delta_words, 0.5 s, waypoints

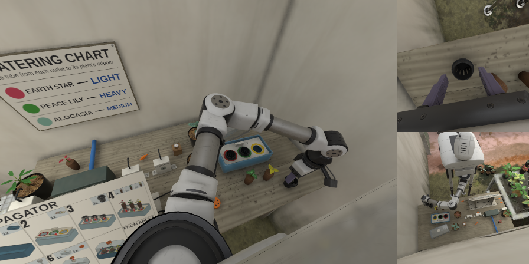R 400 589 281, 0 100 0, -93 0 -37, 63. Base. Camera 1465, 0 74 67, 100 0 0

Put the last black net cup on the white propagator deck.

R down 22 away 1 tipaway 0
